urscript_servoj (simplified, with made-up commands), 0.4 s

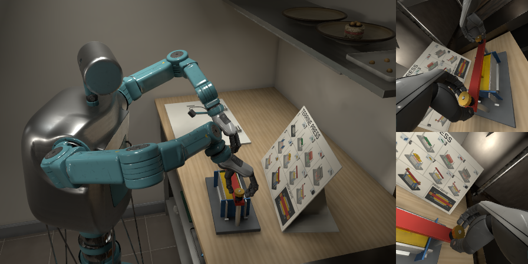R joints 122 27 -111 102 71 -72 87, 564 -110 161, 0 -1 -100, 99 -13 0, 35, tips 14 21 124, 24 72 125, 7 72 125. L joints 119 47 -106 115 79 -54 42, 506 136 159, 0 1 -100, -84 54 1, 37, tips 15 -21 124, 24 -73 125, 7 -73 125. Torso joints 288. Base. Camera 545 -1025 893, -11 86 -50, 99 12 0
right: servoj([2.1286, 0.4725, -1.9376, 1.7718, 1.2413, -1.2489, 1.5114])
right: rq_move(161)
right: set_thumb([0.014, 0.021, 0.124])
right: set_index([0.024, 0.072, 0.125])
right: set_middle([0.007, 0.072, 0.125])
left: servoj([2.0757, 0.8212, -1.8495, 2.0076, 1.3715, -0.9486, 0.7286])
left: rq_move(157)
left: set_thumb([0.015, -0.021, 0.124])
left: set_index([0.024, -0.073, 0.125])
left: set_middle([0.007, -0.073, 0.125])
set_torso([0.288])
set_base([0.000, 0.000, 0.0000])

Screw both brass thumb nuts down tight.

right: servoj([2.0376, 0.6568, -1.8530, 1.7159, 1.5098, -0.8747, 0.5141])
right: set_thumb([0.015, 0.021, 0.124])
right: set_middle([0.007, 0.071, 0.125])
left: servoj([2.1213, 0.6106, -1.8760, 2.0408, 1.1889, -1.3989, 1.6742])
left: rq_move(158)
